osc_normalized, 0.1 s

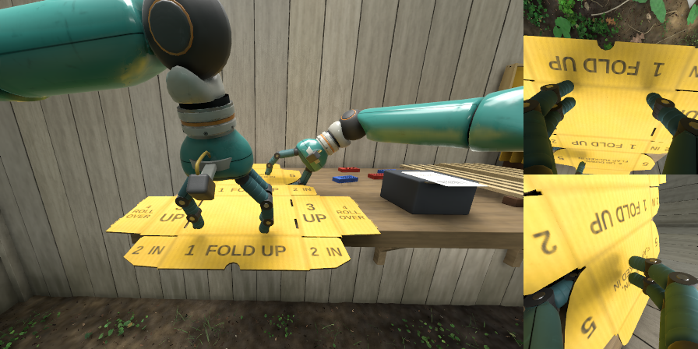R 674 -13 43, 12 78 -62, 9 61 79, 44, tips 0 -31 145, 12 30 147, -12 30 147. L 445 68 35, 31 -4 -95, -2 100 -5, 90, tips 0 54 145, 12 -53 147, -12 -53 147. Base. Head 3 14. Camera 193 5 172, 97 5 -24, 5 -100 0

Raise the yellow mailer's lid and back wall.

[0.000, 0.000, 0.000, 0.000, 0.000, 0.000, 0.30, 0.000, 0.000, 0.000, 0.000, 0.000, 0.000, 0.000, 0.000, 0.000, 0.133, 0.042, -0.008, -0.004, -0.064, 0.009, -0.43, 0.000, 0.000, 0.000, 0.000, 0.000, 0.000, 0.000, 0.000, 0.000, 0.000, 0.000, 0.000, 0.000, 0.000]
